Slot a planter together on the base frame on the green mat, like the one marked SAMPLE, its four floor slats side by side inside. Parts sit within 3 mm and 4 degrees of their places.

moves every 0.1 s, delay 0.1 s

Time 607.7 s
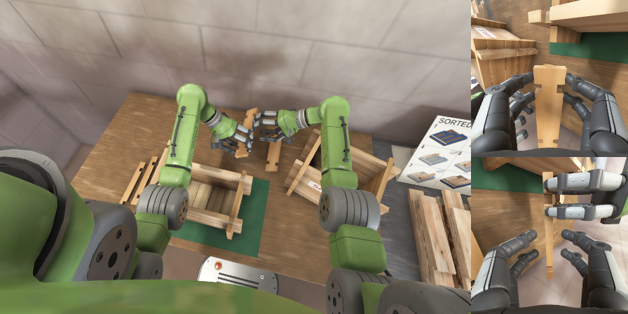C560 R520658368421559518443419513038t518473647i518527646m482527647r482473646e557613280 L504664353558581487421559518044t518530646i518470646m482470646r482530646e458622285 E513560

hold
R501499499
R502499499 L501500499
hold
hold
hold
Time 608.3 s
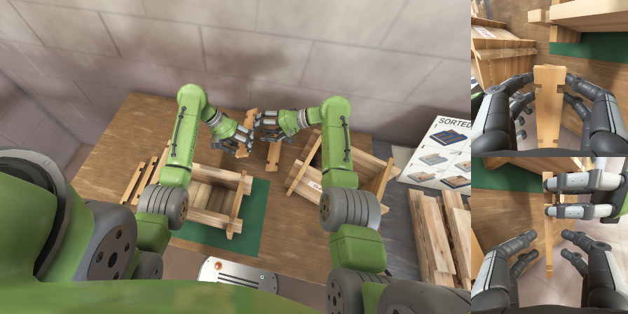C560 R520658368421559518443419513038t518473647i518527646m482527647r482473646e557613281 L505664353558581487421559518044t518530646i518470646m482470646r482530646e458623285 E513560

R491506501t500505500i500496500m500495500r500505500
R483513503
R481515503499501499500t500505500i500496500
R485511502t500505500i500496500m500495500r500505500
R491506500t500505500i500496500m500495500r500505500
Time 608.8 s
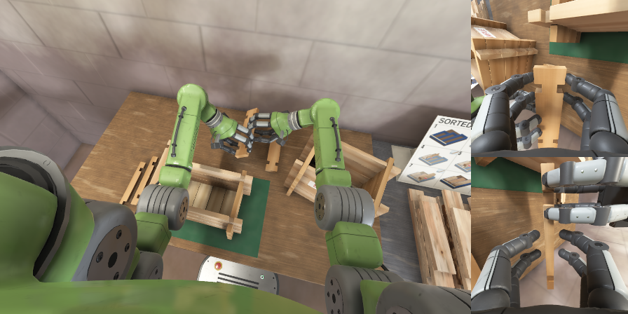C560 R514662369421559517442419514029t518478647i518523646m482522646r482478646e556614282 L505664353558581487421559518044t518530646i518470646m482470646r482530646e458623285 E513560

Rt500505500i500496500m500495500
Rt500505500i500496500m500495500r500505500
Rt500505500i500496500m500495500r500505500
Rt500505500i500496500m500495500
Rt500505500i500496500m500495500r500505500
